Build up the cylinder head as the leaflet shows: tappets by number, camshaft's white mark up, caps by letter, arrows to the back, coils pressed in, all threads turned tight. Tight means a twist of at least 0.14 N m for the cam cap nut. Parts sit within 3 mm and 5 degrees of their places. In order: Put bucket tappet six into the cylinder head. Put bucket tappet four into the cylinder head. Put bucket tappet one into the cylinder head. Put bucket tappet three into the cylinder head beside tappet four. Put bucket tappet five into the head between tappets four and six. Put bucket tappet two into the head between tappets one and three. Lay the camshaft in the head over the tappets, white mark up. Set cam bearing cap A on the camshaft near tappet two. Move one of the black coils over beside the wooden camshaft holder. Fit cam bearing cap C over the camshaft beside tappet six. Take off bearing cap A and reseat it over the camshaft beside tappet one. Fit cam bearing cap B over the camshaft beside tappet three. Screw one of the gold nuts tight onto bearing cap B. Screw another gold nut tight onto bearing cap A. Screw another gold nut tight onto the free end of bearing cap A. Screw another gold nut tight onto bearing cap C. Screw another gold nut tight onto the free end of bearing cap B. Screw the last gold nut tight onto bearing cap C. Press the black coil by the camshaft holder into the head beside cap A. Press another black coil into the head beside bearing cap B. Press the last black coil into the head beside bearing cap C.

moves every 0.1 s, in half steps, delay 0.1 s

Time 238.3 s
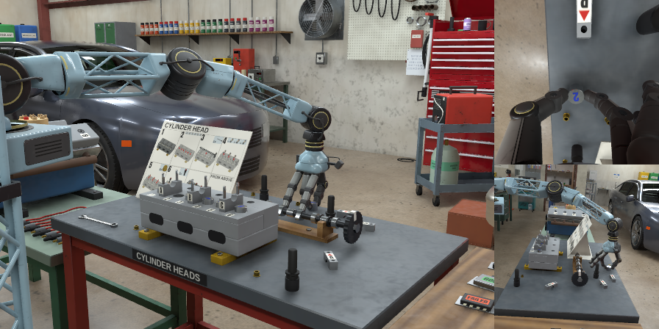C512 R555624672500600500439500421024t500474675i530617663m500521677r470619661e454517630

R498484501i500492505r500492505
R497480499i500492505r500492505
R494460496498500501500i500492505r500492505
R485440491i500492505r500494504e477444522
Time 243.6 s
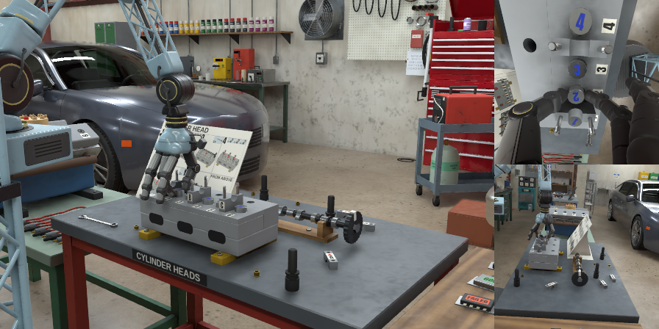C512 R453596611500600500437500423028t500472675i530595676m500523677r470595677e399425622

Rt500491501i500520488m500510501r500521487
Rt500492501i500518488m500508501r500519487
R500498500i500511492
R500492500t500500501i500509493m500499500r500509493
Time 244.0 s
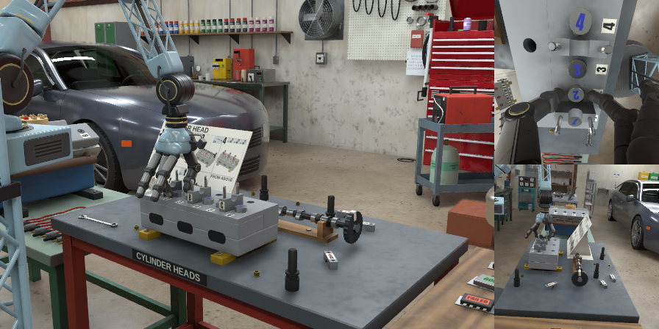C512 R453596611500600500437500423043t500465675i530616664m500531677r470616665e399425622

R498472501t500511498i500501499m500484496r500501499
R497450499t500521495i500494505m500470491r500497503
R499430498t500501500i500502499m500502501r500502498
R499422498t500496502m500511504
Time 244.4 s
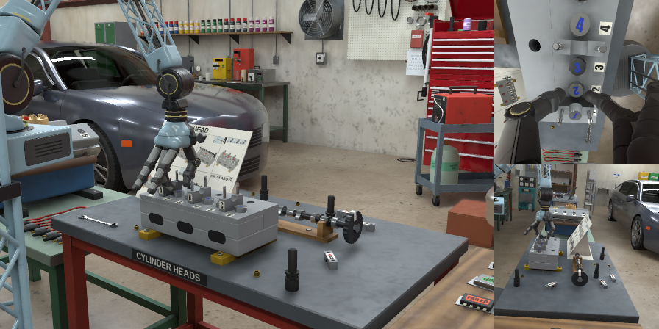C512 R453590611500600500437500423025t500471674i530621660m500520674r470620661e394421620

R500432500
R500452500t500496501
R501476502r500501499
R502492499m500501500
